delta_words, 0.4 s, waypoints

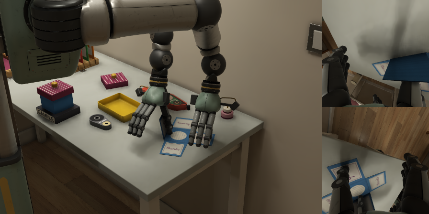R 121 760 1176, -13 92 -37, -30 -39 -87, 126, tips 0 -76 145, 23 74 147, 0 74 147, -23 74 147. L -42 762 1231, -14 91 -39, 74 36 58, 126, tips 0 76 145, 23 -74 146, 0 -74 146, -23 -74 147. Base. Camera 807, -1 48 88, 100 2 0

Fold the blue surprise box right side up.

R right 26 up 5 near 6 cw 1t500499500i500500500m500500500r500499500 L left 6 down 14 near 6 tipaway 0 close 5t500499500i500500500m500500500r500500500 B500500500
